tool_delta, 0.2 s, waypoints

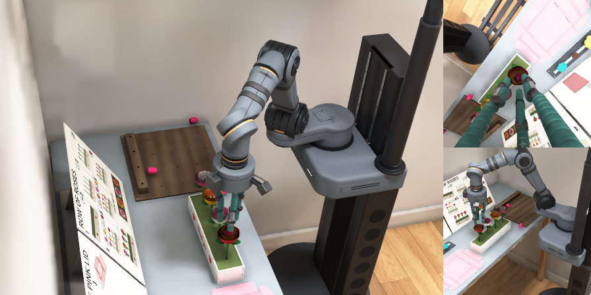R 70 1136 1103, -1 100 1, 17 1 -99, 31. Base. Camera 1332, 3 63 77, 100 -5 0

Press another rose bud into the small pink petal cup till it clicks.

R486464479500501506507 B500500500
